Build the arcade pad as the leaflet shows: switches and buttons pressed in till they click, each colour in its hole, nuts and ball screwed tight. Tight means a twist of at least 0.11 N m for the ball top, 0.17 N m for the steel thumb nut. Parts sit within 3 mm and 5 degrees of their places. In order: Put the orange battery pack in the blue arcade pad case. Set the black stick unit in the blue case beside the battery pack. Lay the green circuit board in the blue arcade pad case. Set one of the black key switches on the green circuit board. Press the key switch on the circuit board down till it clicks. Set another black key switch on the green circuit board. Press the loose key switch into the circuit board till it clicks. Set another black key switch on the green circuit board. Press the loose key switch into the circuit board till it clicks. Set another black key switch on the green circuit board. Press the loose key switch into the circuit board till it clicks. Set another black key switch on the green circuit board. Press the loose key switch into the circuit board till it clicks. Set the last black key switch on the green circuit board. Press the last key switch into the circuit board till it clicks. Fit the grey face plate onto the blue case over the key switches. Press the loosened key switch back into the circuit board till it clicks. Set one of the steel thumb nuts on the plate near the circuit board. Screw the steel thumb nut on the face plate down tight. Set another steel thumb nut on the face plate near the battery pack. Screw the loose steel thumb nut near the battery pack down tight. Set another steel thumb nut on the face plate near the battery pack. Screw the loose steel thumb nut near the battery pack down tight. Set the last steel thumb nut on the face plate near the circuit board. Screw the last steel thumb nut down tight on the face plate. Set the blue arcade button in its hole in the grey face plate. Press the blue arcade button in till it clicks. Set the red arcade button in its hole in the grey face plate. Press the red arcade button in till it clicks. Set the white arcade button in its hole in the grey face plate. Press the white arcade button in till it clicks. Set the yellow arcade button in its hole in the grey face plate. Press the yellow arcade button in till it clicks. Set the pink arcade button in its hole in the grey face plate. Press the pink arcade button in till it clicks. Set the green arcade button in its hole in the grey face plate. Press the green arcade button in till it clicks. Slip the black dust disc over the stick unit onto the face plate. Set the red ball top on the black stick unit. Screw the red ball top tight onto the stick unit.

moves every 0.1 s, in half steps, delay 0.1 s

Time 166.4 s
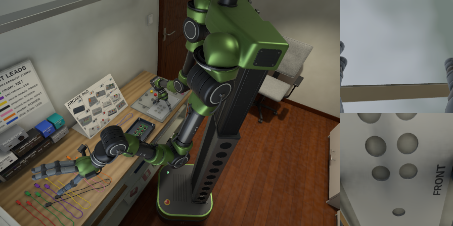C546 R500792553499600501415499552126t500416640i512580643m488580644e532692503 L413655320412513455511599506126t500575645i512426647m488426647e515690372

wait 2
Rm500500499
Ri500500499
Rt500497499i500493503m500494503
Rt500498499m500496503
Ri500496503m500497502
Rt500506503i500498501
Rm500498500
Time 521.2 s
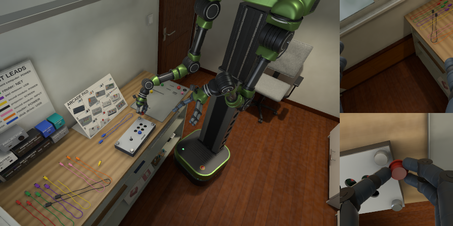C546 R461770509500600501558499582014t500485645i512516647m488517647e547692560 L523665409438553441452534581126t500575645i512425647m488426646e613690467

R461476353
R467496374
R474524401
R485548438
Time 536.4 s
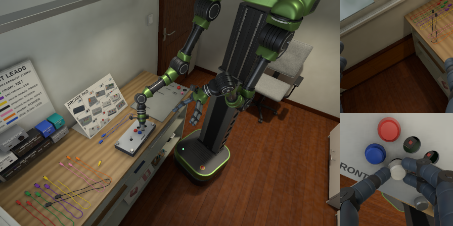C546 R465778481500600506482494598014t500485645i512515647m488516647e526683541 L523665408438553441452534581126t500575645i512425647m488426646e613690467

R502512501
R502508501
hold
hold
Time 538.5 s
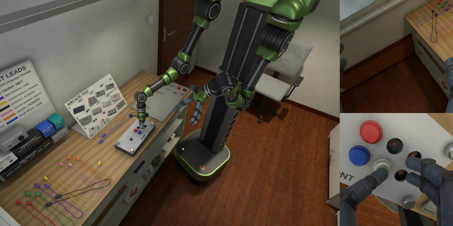C546 R464776486498599513482487597022t500481644i512520647m488520647e527684543 L523665408438553441452534581126t500575645i512425647m488426646e613690467

R500532504
R500528509t500494503
R499512511t500491504
R500494513t500489505
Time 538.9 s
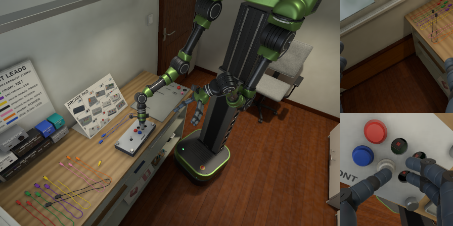C546 R465777485497599512482488598018t500486642i512520647m488520647e525683541 L524665408438553441452534581126t500575645i512425647m488426646e613690467

R499480511t500488506
R500470509t500489505
R500464504
R504464502t500499500
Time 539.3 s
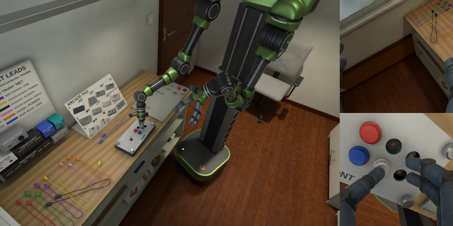C546 R464775486498599513482487597029t500474648i512520647m488520647e527685543 L522665408438553442452534581126t500575645i512425647m488426646e613690467

R505472503t500504498
Rt500505498
R502492501t500504498
hold
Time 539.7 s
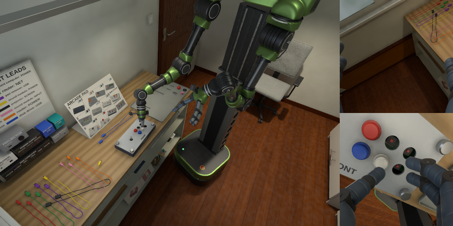C546 R464771486498599513482487597026t500477646i512520647m488520647e529686544 L523665409438553441452534581126t500575645i512425647m488426646e613690467

hold
hold
R503500521t500498500i500502499m500502499
R507502545
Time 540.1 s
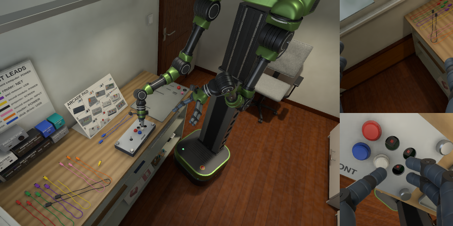C546 R464771486498599513482486597024t500479645i512520647m488520647e529685544 L523665408438553441452534581126t500575645i512425647m488426646e613690467

R512504578498500499500m500502500
R515506604496500498500i500501500
R515508627
R515508640494500499500
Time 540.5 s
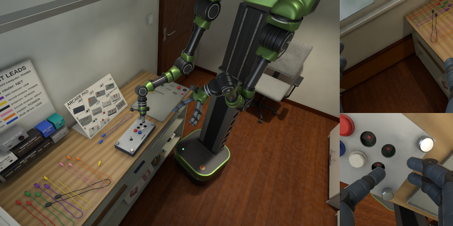C546 R465771498498599512482488598028t500477645i512522646m488522647e534688550 L523665408438553442452534581126t500575645i512425647m488426646e613690467

R517510647
R518510648496502500500
R520510649496502500500
R520510649496502498500
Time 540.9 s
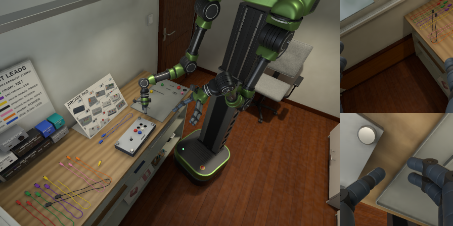C546 R468773521498600509482491598028t500477645i512522646m488522647e543691560 L523665409438553442452534581126t500575645i512425647m488426646e613690467

R520510649496500498500
R517508650496500498500
R517510650496500498500
R517510650496500500500
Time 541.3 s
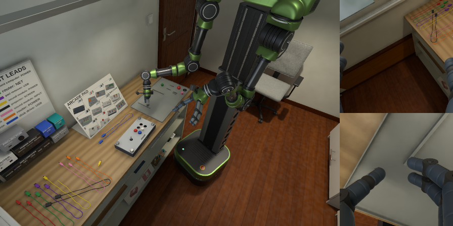C546 R470775545499600506483494598028t500477645i512522646m488522647e550692565 L523665409438553442452534581126t500575645i512425647m488426646e613690467

R517510650496500498500
R517510650496500498500
R517508650496500498500
R517508650
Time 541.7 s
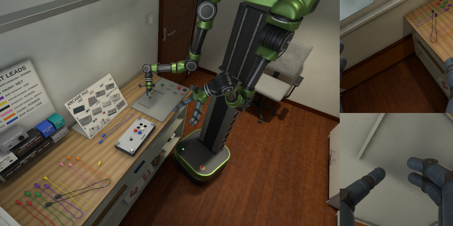C546 R472776568499600502483498598028t500477645i512522646m488522647e550692567 L523665409438553442452534581126t500575645i512425647m488426646e613690467

R516508643498500499500
R515508631498500499500
R513506608498500499500
R510504582
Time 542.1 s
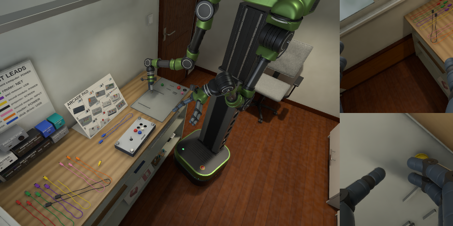C546 R474778587500600500483500598028t500477645i512522646m488522647e546692572 L523665409438553442452534581126t500575645i512425647m488426646e613690467

R506502552
R505500527
hold
R503498504500500500500
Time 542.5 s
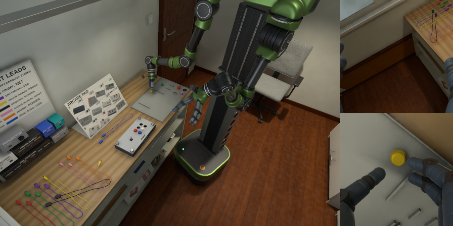C546 R476779598500600500483500598028t500477645i512522646m488522647e542691575 L523665409438553441452534581126t500575645i512425647m488426646e613690467

R502498501
hold
R500502500
R500518500
R499536502
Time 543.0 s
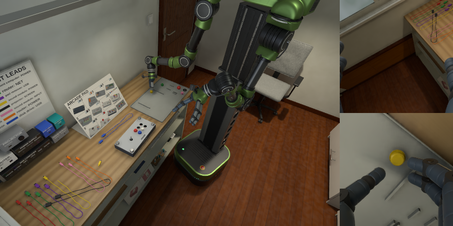C546 R475779598500600500483500599028t500477645i512522646m488522647e542691576 L523665409438553441452534581126t500575645i512425647m488426646e613690467

R500550500
R500552500
R500538500
hold
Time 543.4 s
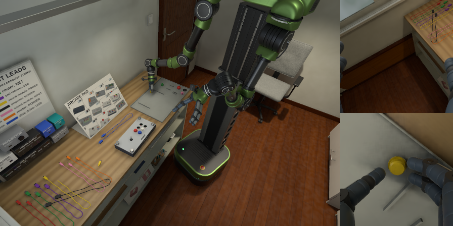C546 R475786599500600499483501599028t500477645i512522646m488522647e538690578 L523665409438553441452534581126t500575645i512425647m488426646e613690467

hold
hold
hold
hold
hold
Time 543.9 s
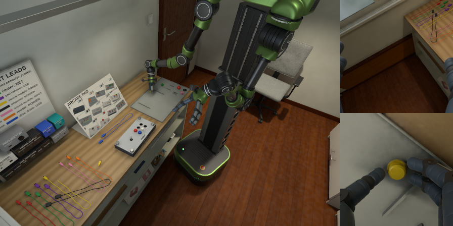C546 R475788599500600500483500599028t500477645i512522646m488522647e537689579 L523665409438553441452534581126t500575645i512425647m488426646e613690467

hold
hold
R503498499
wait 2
Rt500505500i500496500m500495500
hold
Rt500505500i500496500m500494500
Rt500505500i500496500m500494500
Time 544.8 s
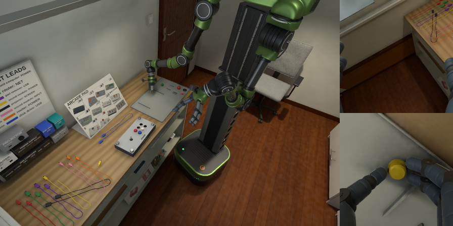C546 R475788598500600500483500599022t500480645i512520646m488519647e537689579 L523665409438553441452534581126t500575645i512425647m488426646e613690467

Rt500505500i500496500m500494500
Rt500501500i500496500m500499500
Rt500499500i500499500
Rt500505498i500498499m500495498
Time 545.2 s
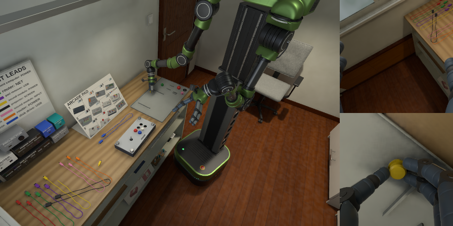C546 R475788598500600500483500599016t500483646i512516647m488516648e537689578 L523665409438553441452534581126t500575645i512425647m488426646e613690467

Rt500510496i500496498m500492497
hold
R501488498t500508497i500495498
R502470496
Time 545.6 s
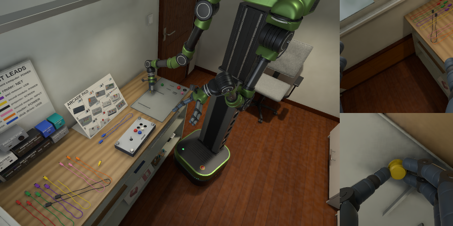C546 R475788598500600500483500599014t500484645i512516646m488516647e537689578 L523665409438553441452534581126t500575645i512425647m488426646e613690467

R499454475m500492497
R492450441i500494498
R487456405
R483466377t500509497i500493498m500491497
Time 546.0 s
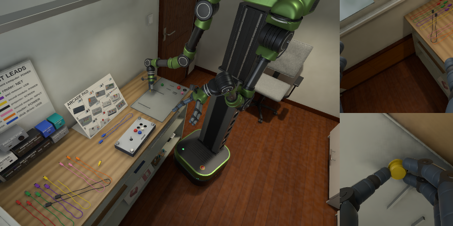C546 R474783595500600500483500598014t500484645i512516646m488515647e540691576 L523665409438553441452534581126t500575645i512425647m488426646e613690467

R479476362500500500500t500510497i500492498m500490497
R478482355
R479484353i500492497m500490496
R479484353
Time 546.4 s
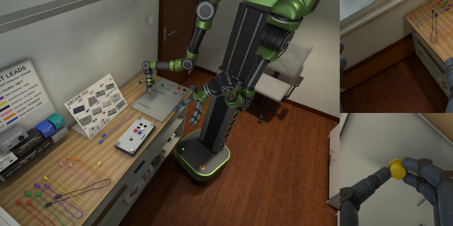C546 R471778575501600501483500598014t500485645i512516646m488515647e545692570 L523665409438553441452534581126t500575645i512425647m488426646e613690467

R478484350
R478484350
R478484350
R478482350
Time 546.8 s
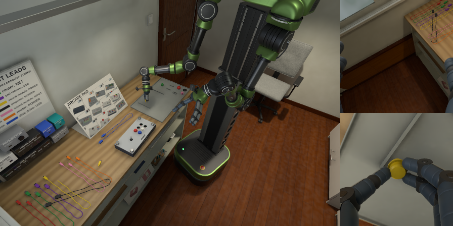C546 R468776552501600501483499598014t500485645i512516646m488515647e546692566 L523665409438553441452534581126t500575645i512425647m488426646e613690467

R478482350
R476482349
R476484349
R475484351
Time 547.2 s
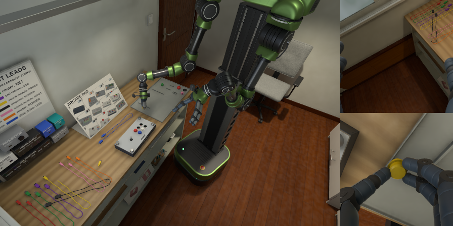C546 R464773528501600501483499598014t500485645i512516646m488515647e541691562 L523665409438553441452534581126t500575645i512425647m488426646e613690467

R477484352
R477482352
R479488357
R479502371
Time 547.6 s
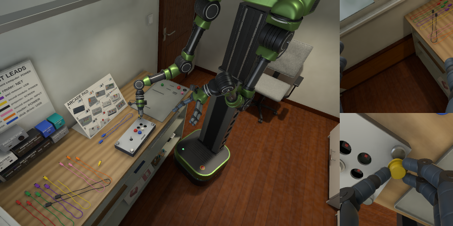C546 R460771505501600501483500599014t500485645i512516646m488515647e533688554 L523665409438553441452534581126t500575645i512425647m488426646e613690467

R485518400
R492534437
R499534469
R501524489
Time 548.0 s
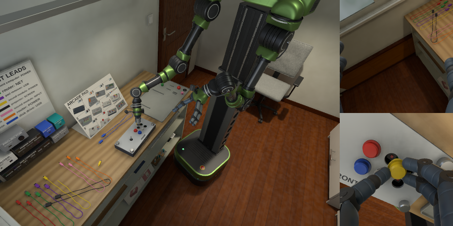C546 R457773488501600500483500599014t500485645i512516646m488515647e523683544 L523665408438553441452534581126t500575645i512425647m488426646e613690467

hold
hold
hold
hold
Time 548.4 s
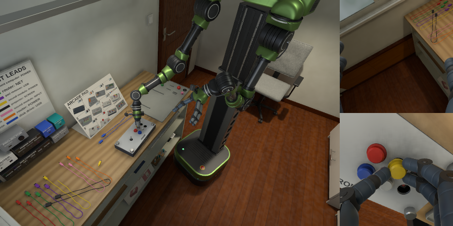C546 R457777485500600500483500599014t500485645i512516646m488515647e520681543 L523665409438553441452534581126t500575645i512425647m488426646e613690467

R503500499507500499500
R504500500514500498500
R505502498514500498500
R504506500
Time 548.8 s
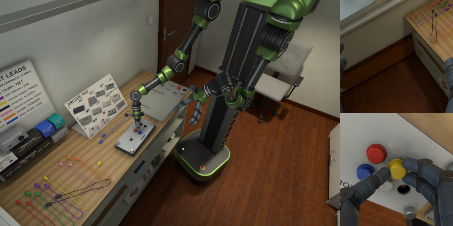C546 R457777485501600504483496598014t500485645i512516646m488515647e520681542 L523665409438553441452534581126t500575645i512425647m488426646e613690467

R504508502
R504510502501500498500
R504512502
R502512501
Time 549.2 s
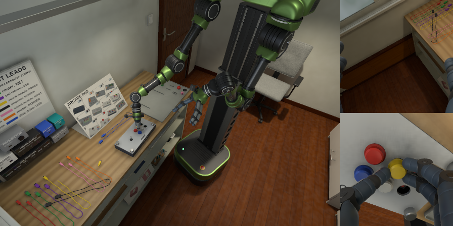C546 R458778485502600507483494598014t500485645i512516646m488515647e518679540 L523665408438553441452534581126t500575645i512425647m488426646e613690467

hold
hold
hold
hold
Rt500507498i500493498m500493498
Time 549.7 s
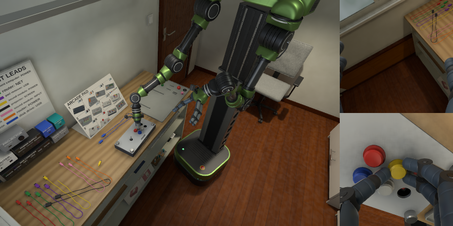C546 R458780485502600507483494598014t500485645i512516646m488515647e516678539 L523665409438553441452534581126t500575645i512425647m488426646e613690467

R502498501t500502499i500498499m500498499
Rt500499500i500501500m500501500
R502494501t500498500i500502500m500502500
R502486501t500497500i500503500m500503500
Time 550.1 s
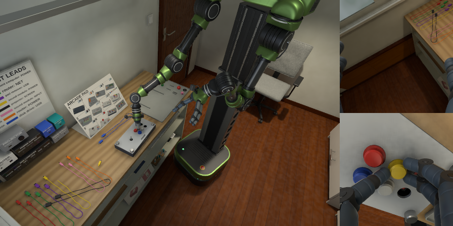C546 R458780485502600507483494598016t500484645i512517646m488516647e516678539 L523665409438553441452534581126t500575645i512425647m488426646e613690467

R503478504t500497500i500503500m500503500
R501472507502500501500
R500470513505500504500t500498500i500499500m500502500
R497476525510500507500i500499500
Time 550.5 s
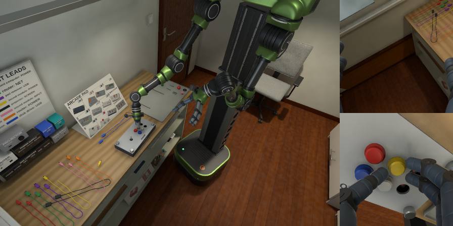C546 R457777485502600507483493598022t500481645i512520646m488519647e518680540 L523665408438553441452534581126t500575645i512425647m488426646e613690467

R494486535514500509500
R494496531t500499500
R498506519i500501500
R498516508
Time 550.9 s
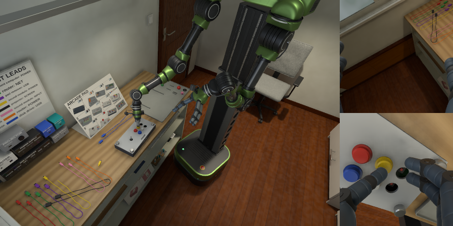C546 R457775490498599513483487598023t500479645i512519646m488520647e522682542 L523665409438553441452534581126t500575645i512425647m488426646e613690467

R501524503
R502530501
R503534504
R502532505
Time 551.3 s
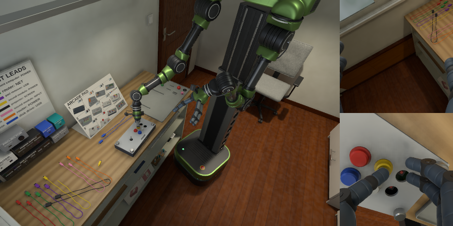C546 R456777490498599512483488598020t500483643i512520646m488520647e520681541 L523665409438553441452534581126t500575645i512425647m488426646e613690467

R500528509t500494503
R501512512t500492505
R501494512t500490506
R501480512t500489506
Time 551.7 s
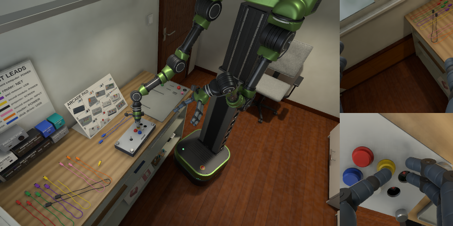C546 R456777489498599512483488598018t500485643i512520646m488520647e519680540 L524665408438553442452534581126t500575645i512425647m488426646e613690467

R502472510t500489505
R502466505t500491503
R504462502t500497500
R506472501502500501500t500504498
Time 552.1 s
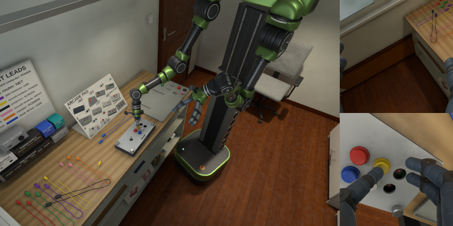C546 R456773491498599513483487598030t500473648i512520646m488520647e522683543 L522665409438553441452534581126t500575645i512425647m488426646e613690467

hold
R502492501t500505498
hold
hold
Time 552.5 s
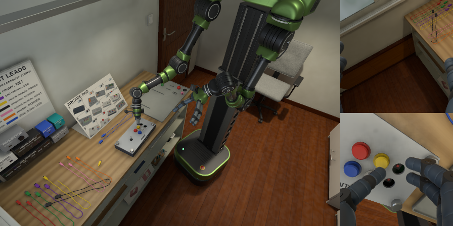C546 R457771491498599514483486598025t500478646i512520646m488520647e524683544 L523665409438553441452534581126t500575645i512425647m488426646e613690467

hold
R516500518500496500500t500498500i500502500m500502500
R533500538498492499500
R556504564498486499500
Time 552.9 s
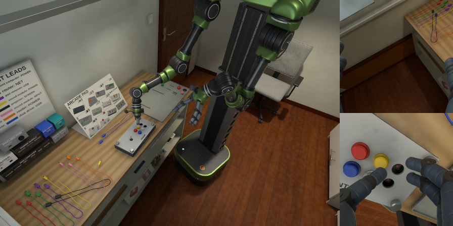C546 R457771491498599514482486597025t500478646i512521646m488521647e524683544 L523665408438553441452534581126t500575645i512425647m488426646e613690467

R574506586496480498500
R588506604496476498500
R596508614496474498500
R597508621496472498500
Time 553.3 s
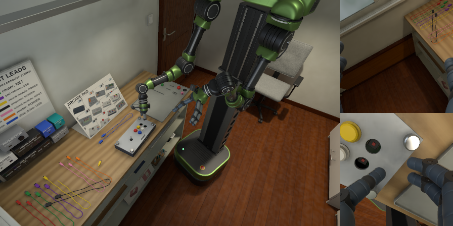C546 R468772505497599511472488595028t500477646i512522646m488522647e536689553 L523665409438553442452534581126t500575645i512425647m488426646e613690467

R596508625496470498500
R589508631496468498500
R580508635496468498500
R567510643497466496500
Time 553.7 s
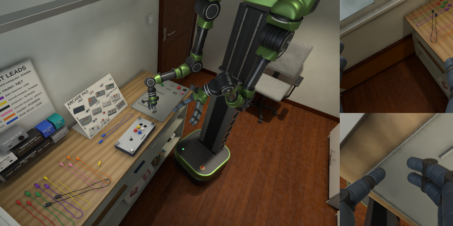C546 R482773525496600508457491590028t500477646i512522646m488522647e553693564 L523665409438553442452534581126t500575645i512425647m488426646e613690467

R557510646495464496500
R554512647495464496500
R559512645497464496500
R574510639497468496500
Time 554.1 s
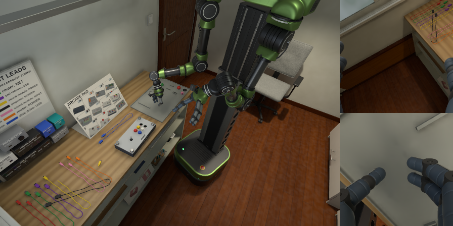C546 R490774545496600505442494581028t500477646i512522646m488522647e564693566 L523665409438553442452534581126t500575645i512425647m488426646e613690467

R587508630500470496500
R604508618500474496500
R615508608502476496500
R626508599503478499500
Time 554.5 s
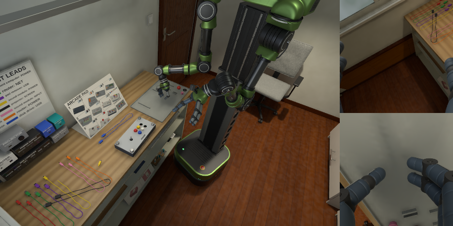C546 R504776568497600501428497569028t500477646i512522646m488522647e572692563 L523665409438553441452534581126t500575645i512425647m488426646e613690467

R628506594504478502500
R631506593504478502500
R630506590504478500500
R624506588501480494500
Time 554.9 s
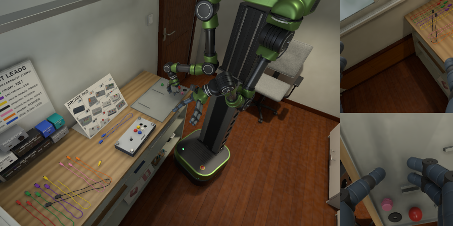C546 R524777583495600501420495560028t500477646i512522646m488522647e581689554 L523665409438553441452534581126t500575645i512425647m488426646e613690467

R614506581498482490500
R596504568498484490500
R576504554500488491500
R549502537501492494500
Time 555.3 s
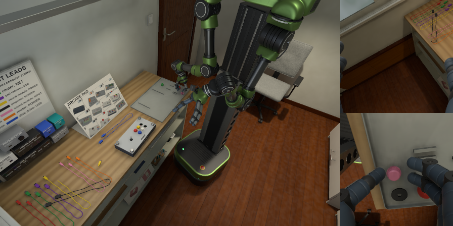C546 R541778595498600499415499553028t500477646i512522646m488522647e578688544 L523665408438553442452534581126t500575645i512425647m488426646e613690467

R527502522
hold
hold
hold
